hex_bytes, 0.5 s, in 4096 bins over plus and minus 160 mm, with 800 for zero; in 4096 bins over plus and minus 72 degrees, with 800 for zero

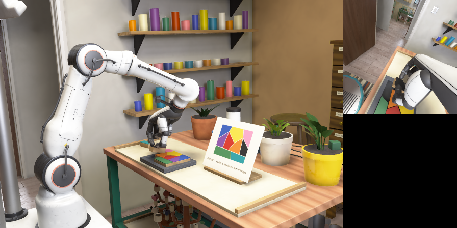R -86 417 1391, -21 97 -14, -51 1 86, 13, tips 25 42 155, 25 88 157, 9 64 89, -14 60 80, -31 60 72. Base. Camera 483, -1 20 98, 100 4 0

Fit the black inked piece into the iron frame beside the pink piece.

7E37F584C7F17437FFFFF800800800800800800800800800800800800800800800800800800
